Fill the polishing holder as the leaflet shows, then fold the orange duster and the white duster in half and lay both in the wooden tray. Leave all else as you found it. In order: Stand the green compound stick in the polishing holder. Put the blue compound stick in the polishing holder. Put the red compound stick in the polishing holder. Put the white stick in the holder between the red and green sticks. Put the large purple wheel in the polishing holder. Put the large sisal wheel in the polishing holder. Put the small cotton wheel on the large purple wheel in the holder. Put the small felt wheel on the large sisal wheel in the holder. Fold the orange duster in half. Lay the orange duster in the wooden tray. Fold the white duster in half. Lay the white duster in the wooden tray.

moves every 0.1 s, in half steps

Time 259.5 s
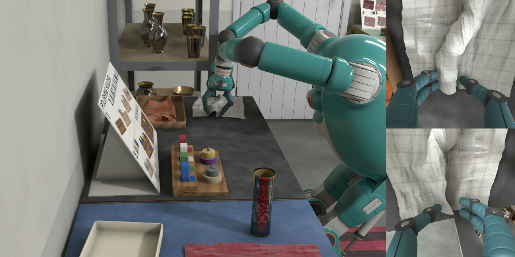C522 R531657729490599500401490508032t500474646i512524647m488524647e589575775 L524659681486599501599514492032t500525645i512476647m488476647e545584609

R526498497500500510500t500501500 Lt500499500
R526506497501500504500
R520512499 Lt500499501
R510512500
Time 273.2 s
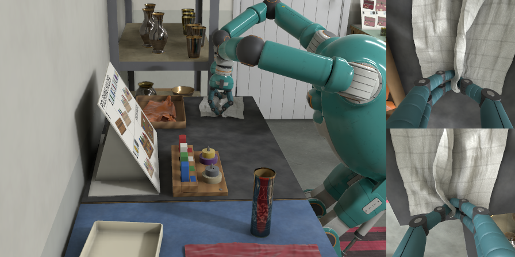C522 R533657729506600499400506508000t500493646i512506648m488508647e585575772 L526657681489599501599511492000t500514644i512501645m488501645e545583609

R500454500 L500452500
R501460502 L500460500
R500476500 L498478501
L500492500
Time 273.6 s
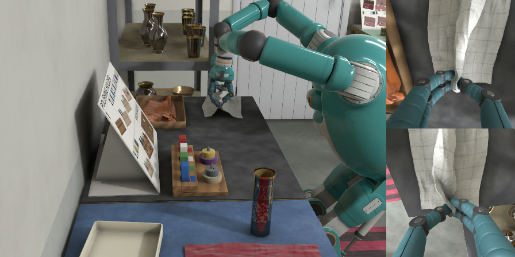C522 R533650729506600499400506508000t500493646i512506648m488508647e587573773 L526650681489599501599511492000t500514644i512501645m488501645e546579608

hold
hold
R500476500501500504500 L500476500
R500448500500500510500 L500448500
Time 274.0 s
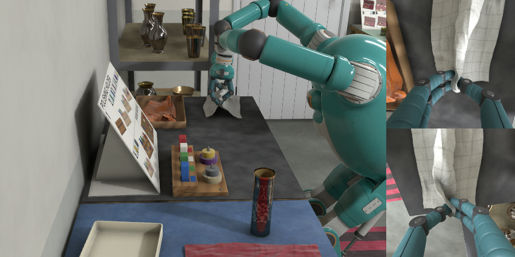C522 R533647729503600500400503508000t500493646i512506648m488508647e588573773 L526646681489599501599511492000t500514644i512501645m488501645e546578608

R499420498501500514500e532478508 L497420500
R493406495502500519500 L492408496501498502500
R470410485508498522500 L475412484505498506500
R446426474510496525500e478482479 L456426474509498511500
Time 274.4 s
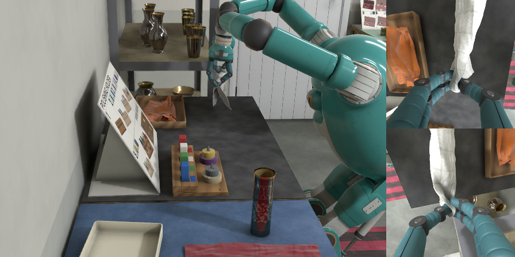C522 R528628727488599503401488507000t500493646i512506648m488508647e593568773 L522628679485599503599515493000t500514644i512501645m488501645e548570605

R423454465512496524500 L437454463511496514500
R410476462515496521500 L429476460512494518500e500488449
R406486460515494521500 L425488458515494521500e499494444
R406490457515492521500 L425490458515494521500
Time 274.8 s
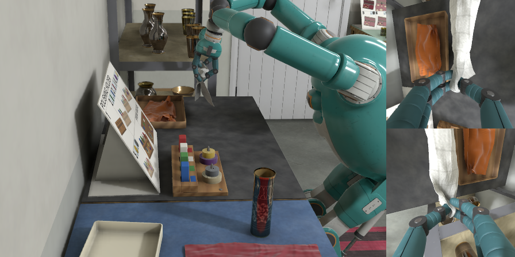C522 R508622719472595512404472501000t500493646i512506648m488507647e581564764 L506622671472595512596529500000t500514644i512501645m488501645e549567595

R406492457513492523500 L424492456512492521500
R405490459513492523500e448492439 L423492459513492523500
R404492464513492523500e454496440 L423494462513494523500
R404494467510492525500e458504444 L420496464512494524500
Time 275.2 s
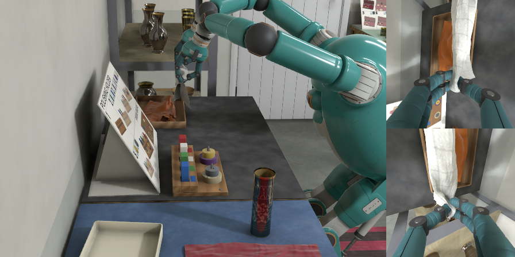C522 R487620710456588519410457492000t500493646i512506648m488507647e570563750 L489621663456588519590544508000t500514643i512501645m488501645e548569585

R403502475507494528500e462512453 L412502474507494528500
R399506484504496530500 L405504481504494530500
R398512492502496532500 L403510491502496532500
R398514495501496533500 L400516494501496533500
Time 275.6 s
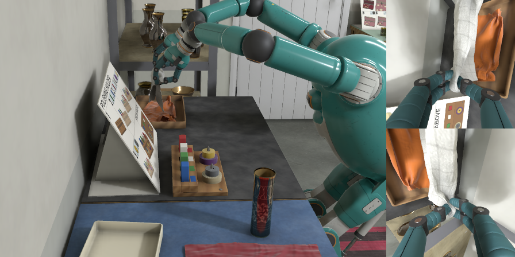C522 R465622707438576520422439487000t500493646i512506648m488507647e561567741 L468621659437575520578562513000t500514643i512501645m488501645e546574584

R399518496499496534500 L400518494501496533500
R408524497501496533500e469540468 L407524496501496530500
R438542499500498523500e476538476 L436542497499498521500
R470558501500498513500e485534491 L470560498499500511500
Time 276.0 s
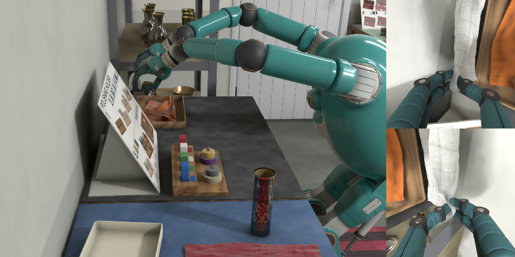C522 R448628706424563519435426486000t500493646i512506648m488507647e555576734 L451629658424563518565575514000t500514643i512501645m488501645e543582590

R497564503501500502500e492528499 L498564501501500502500
R515560503501500494500e497518505 L515560503501500494500
R531552503500502490500 L531552503500502490500
R542548505499502486500 L544548503500502487500
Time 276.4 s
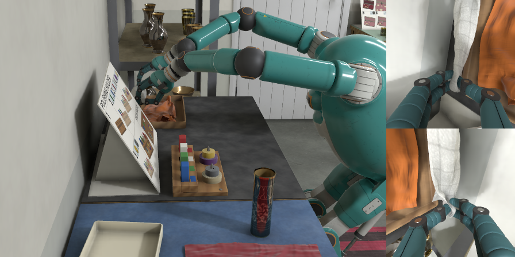C522 R453641706427566519431429486000t500493646i512506648m488507647e554580735 L455641658427566519569571514000t500514643i512501645m488501645e542587589

R549540504500502484500 L551538503500502484500
R554534503500502484500 L552536501502502483500
R555532504501502482500e504498515 L554532503502502483500e502494486
R554528503501502482500e510490515 L554530503499502483500
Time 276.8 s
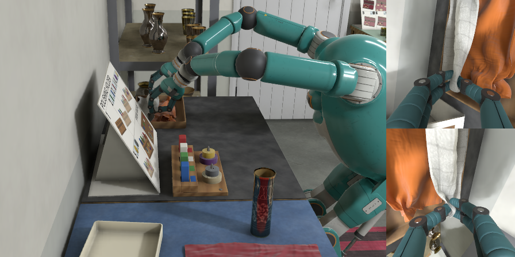C522 R464648707436575520423438487000t500493646i512506648m488507647e556580739 L467649659436574520577563513000t500514643i512501645m488501645e543587585

R547522504500502484500e510488512 L548520502500502484500
R541518503500502487500 L542518502500502487500
R535514502501502489500 L535514502501500489500
R528510503501502492500 L528510503500500490500
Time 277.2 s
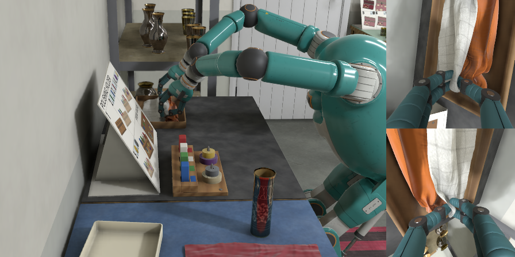C522 R473652707443580521418445487000t500493646i512506648m488507647e557578742 L476652659443580521582555513000t500514643i512501645m488501645e543587583

R517506502 L516506500
R506504501
hold
L500500500
R500500500
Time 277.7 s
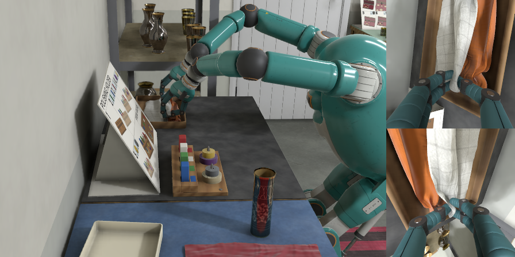C522 R475653708444580521417446488000t500493646i512506648m488507647e558578742 L477653659445581521583554512000t500514643i512501645m488501645e543586583

Rt500526484 Lt500480490i500515492
Rt500518489i500485491m500488493 Lt500485494i500507496m500508495
Rt500501497i500500497m500501498 Lt500496499i500493500m500493499
Rt500489500i500511499m500510500 Lt500504502i500483502m500482501
Rt500486500i500512499m500511500 Lt500507502i500482501m500481501
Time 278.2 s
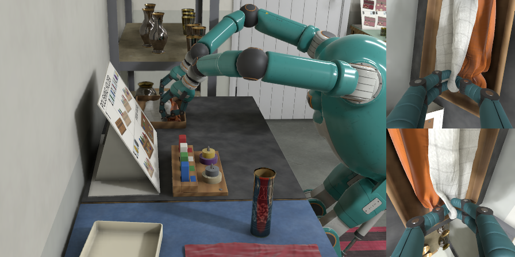C522 R475653708444580521417446488005t500489645i512511646m488512646e558578742 L477653660445581521583554512005t500514644i512491646m488492645e543586583

Rt500486501i500512500m500511501 Li500485502m500484502
Rt500494500i500506500m500505500 Li500493501m500493501
Rt500499500i500502500 Li500498500m500498500
R502496499i500499500m500499500 L502496499m500501500
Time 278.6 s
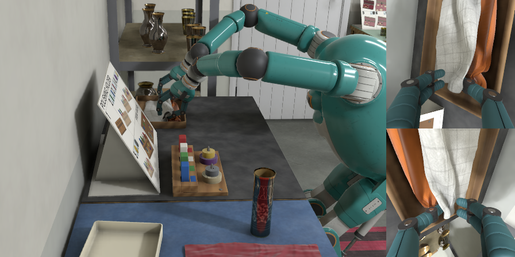C522 R475653708445580521417446488021t500480645i512519646m488519646e558578742 L477653659445581521583554512021t500519645i512482647m488481646e543586583

R510484500 L510484500
R521468501499500498500i500499500m500500501 L520468502m500500501
R528454503 L528456503500500497500m500499500
R532450502499500496500t500498500i500503500m500503500 L532450502499502496500t500503500i500497500m500497500
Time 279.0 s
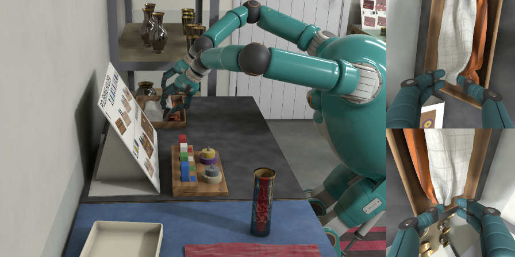C522 R479645708445581521416446488021t500480645i512518646m488519647e560575745 L482646660446581521584553512021t500520645i512482646m488481647e544583581

R532456502497500490500e521470514 L535454502498502491500
R532462502496502485500t500496500i500505500m500504499e518474509 L534462504496500485500t500504500i500496500m500496500
R528468503496502485500t500496500m500503500e515480509 L530468502495500484500t500503500i500497500
R525472503495500484500t500496500i500504500m500504500 L525472503495502484500t500504500i500496500m500496500
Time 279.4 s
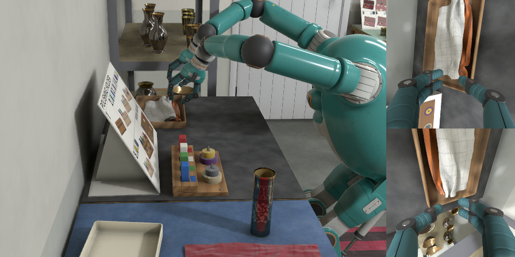C522 R486638708454587519411455490029t500476645i512523646m488522646e564569748 L489638660454587519589545510029t500524645i512478646m488477647e546577580

R525474503495500484500t500496500i500504500m500504500 L525474503495502484500t500504500i500496500m500496500
R524474501495502484500t500496500i500504500m500505500 L525476503493500482500t500504500i500496500m500496500
R525474503495502484500t500496500i500504500m500504500 L525474503495500484500t500504500i500496500m500496500
R525476503496500483500t500496500i500504500m500504500 L525474503495500484500t500504500i500496500m500496500
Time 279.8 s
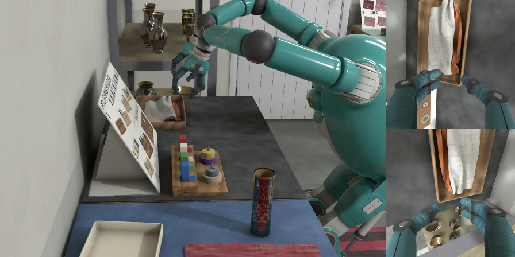C522 R492632709465592515406466492038t500472645i512527646m488527646e567567750 L495632660465592515594534508039t500529646i512473646m488473647e546574583

R525476503496500483500t500496500i500504500m500504500 L525474503495500484500t500504500i500495500m500496500
R524476501495500484500t500496500i500504500m500504500 L525476503496500483500t500503500m500496500
R522476502495500484500t500496500i500504500m500504500 L524478501495500484500t500504500i500496500m500496500
R520480502496500485500 L520480502496500485500
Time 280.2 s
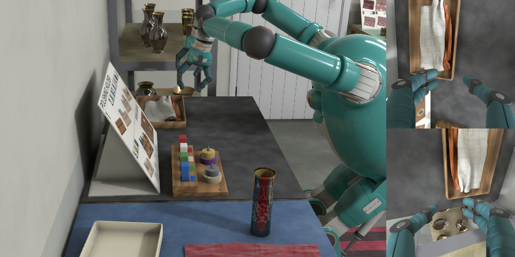C522 R498627709476596512403477493047t500467645i512532646m488532646e568566750 L500627661476596512597523507047t500533646i512468646m488468647e547572586

R513488500498500491500 L511486501t500502500
hold
R500500500
L500502500
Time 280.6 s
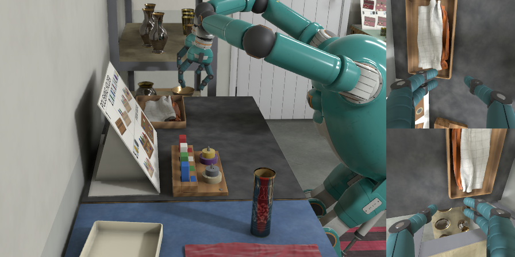C522 R499626709479597511402479493049t500466645i512533646m488533646e568565750 L501626661478597512598521507049t500534645i512467646m488467647e547571587

hold
hold
hold
hold
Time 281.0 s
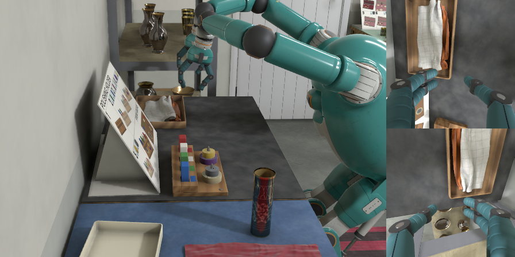C522 R499626709479597511402479493049t500466645i512533646m488533646e568565750 L501626661478597512598521507049t500534645i512467646m488467647e547571587

hold
hold
hold
hold
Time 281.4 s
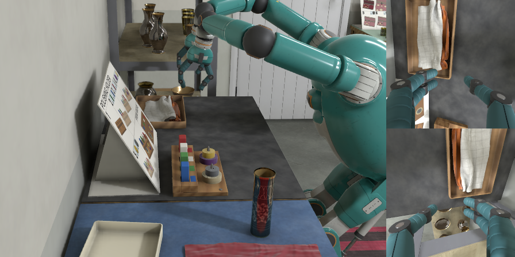C522 R499626709479597511402479493049t500466645i512533646m488533646e568565750 L501626661478597512598521507049t500534645i512467646m488467647e547571587

done
